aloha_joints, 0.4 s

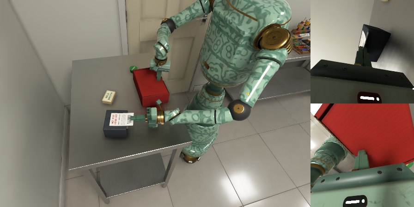R joints 58 15 -70 91 98 -121 44, 432 -38 89, 1 1 -100, 91 -43 0, 0. L joints 45 33 -72 67 -68 -29 55, 651 204 81, 95 -28 -11, -11 3 -99, 0. Torso joints 456. Base. Camera 750 699 809, -25 -59 -77, -95 31 7
[0.782, 0.578, -1.265, 1.167, -1.195, -0.509, 0.964, 0.00, 1.018, 0.262, -1.230, 1.582, 1.708, -2.107, 0.765, 0.00, 0.456, 0.000, 0.000, 0.000]

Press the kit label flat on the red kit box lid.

[0.922, 0.671, -1.380, 1.345, -0.571, -0.486, 0.469, 0.00, 1.188, 0.184, -1.162, 1.355, 1.849, -2.190, 0.672, 0.00, 0.456, 0.000, 0.000, 0.000]
